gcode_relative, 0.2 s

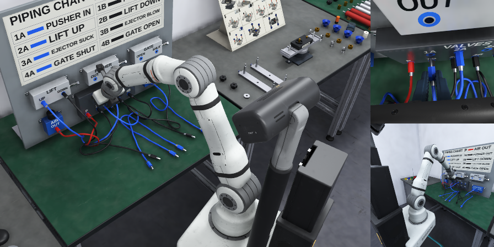R 694 -78 118, 49 -13 -86, -27 -96 0, 11. Base. Camera -219 809 1222, 37 -62 -69, -83 -55 4

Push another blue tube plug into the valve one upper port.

G91 G1 X4.7 Y-1.5 Z0.2 A0.0 B0.0 C0.0 S0.0
